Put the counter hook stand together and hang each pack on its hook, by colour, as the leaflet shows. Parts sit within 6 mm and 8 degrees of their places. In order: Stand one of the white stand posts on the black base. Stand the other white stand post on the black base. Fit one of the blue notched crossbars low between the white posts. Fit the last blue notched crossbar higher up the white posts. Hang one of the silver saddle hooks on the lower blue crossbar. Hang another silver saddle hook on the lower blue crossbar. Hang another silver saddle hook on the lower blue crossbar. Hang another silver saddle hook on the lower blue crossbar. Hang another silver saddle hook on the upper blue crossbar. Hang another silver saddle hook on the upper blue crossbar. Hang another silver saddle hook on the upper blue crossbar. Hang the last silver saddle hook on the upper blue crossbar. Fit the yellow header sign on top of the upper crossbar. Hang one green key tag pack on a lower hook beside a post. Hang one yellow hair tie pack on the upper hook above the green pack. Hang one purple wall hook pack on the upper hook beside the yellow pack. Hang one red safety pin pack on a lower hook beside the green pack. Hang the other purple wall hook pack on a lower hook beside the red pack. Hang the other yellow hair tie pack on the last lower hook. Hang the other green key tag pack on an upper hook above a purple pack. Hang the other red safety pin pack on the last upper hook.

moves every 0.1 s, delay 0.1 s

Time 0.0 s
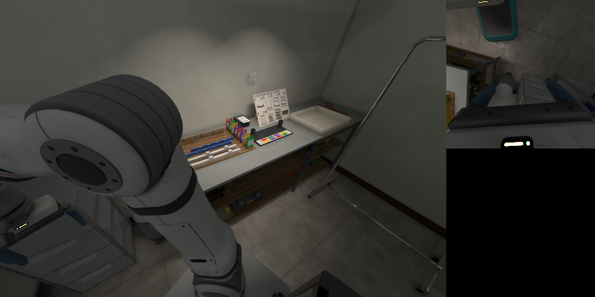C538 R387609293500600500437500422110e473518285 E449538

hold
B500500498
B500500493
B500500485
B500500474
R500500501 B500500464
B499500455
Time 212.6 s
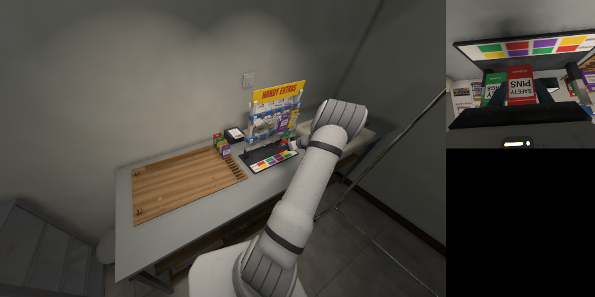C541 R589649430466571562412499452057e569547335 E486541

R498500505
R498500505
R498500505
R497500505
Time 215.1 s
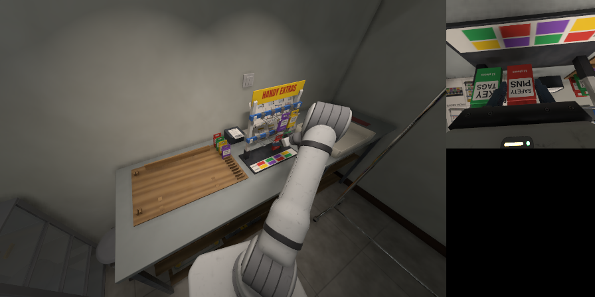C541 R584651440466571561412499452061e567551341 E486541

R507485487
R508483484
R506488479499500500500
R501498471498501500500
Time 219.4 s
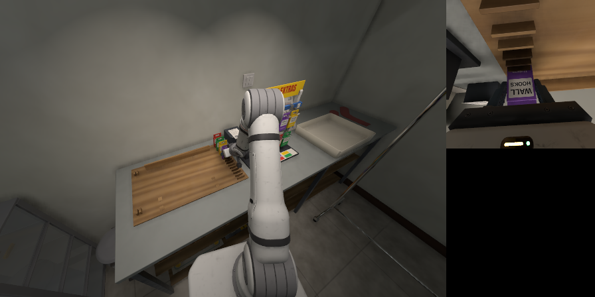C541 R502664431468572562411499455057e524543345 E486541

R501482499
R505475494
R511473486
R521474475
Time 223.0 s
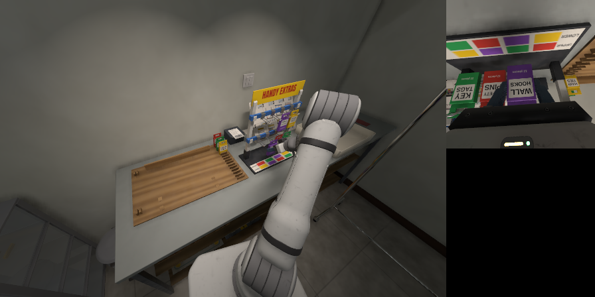C541 R572650426466571562412499452057e561540334 E486541

R497501505
R497501505
R497500505
R497499505
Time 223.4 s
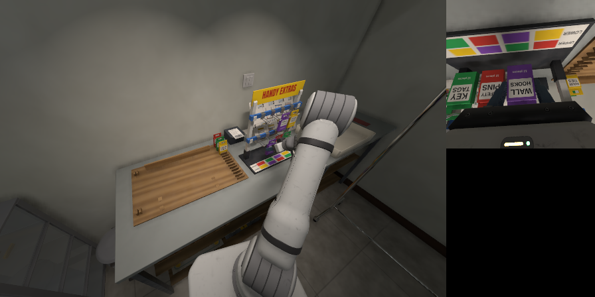C541 R570650428466571561412499452057e560541335 E486541

R497499505
R497500505
R497500505
R497500505
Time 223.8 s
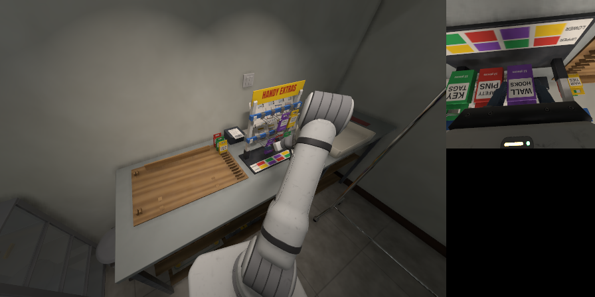C541 R569650430466571562412499452057e559542336 E486541

R498502504
R499503502
hold
R500500500
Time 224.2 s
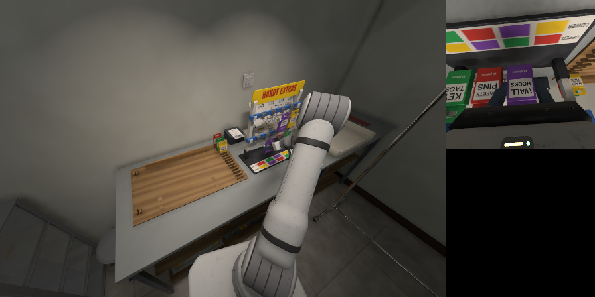C541 R568651431466571562412499452057e559543337 E486541

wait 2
R500500500500500500510
R500500500500500500503
R501498499
R503493494
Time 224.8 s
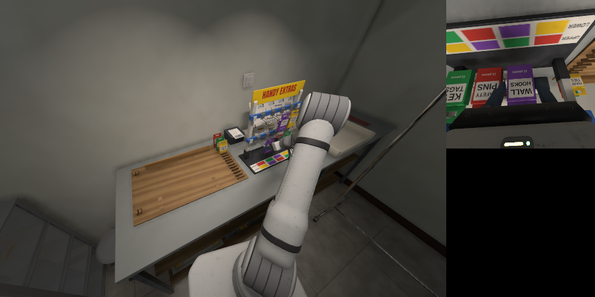C541 R568651432466571562412499452065e559543337 E486541

R506488489
R507484485
R507485482499501500500
R504492476498501500500
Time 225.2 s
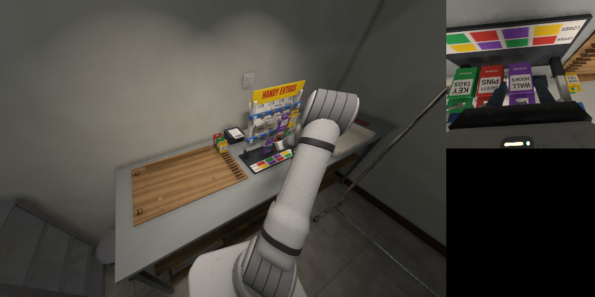C541 R571646427466571562412499452060e559540333 E486541

R498501468497501500518
R487508462497501501500
R475511459497501501500
R463510465497501500500
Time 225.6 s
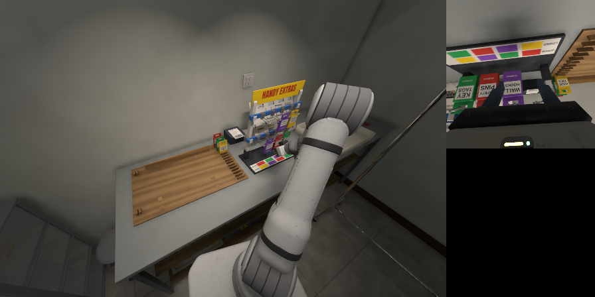C541 R568647413467573560411497454075e558534326 E486541

R454506475498501500500
R448503486
R446500495
R445498504501500501500
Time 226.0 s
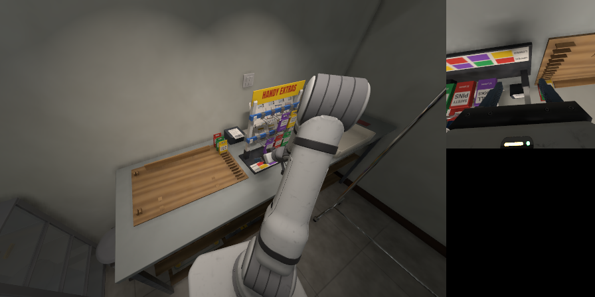C541 R552649404467574559411496455078e549529322 E486541

R446497511
R448497516502499500500
R449496521503499500500
R451497526
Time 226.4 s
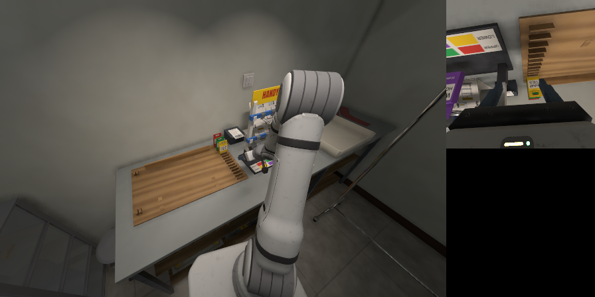C541 R527648408467573560411497455078e538527323 E486541

R454500530502500500500
R459504535502500500500
R464508537502500500500
R473513537
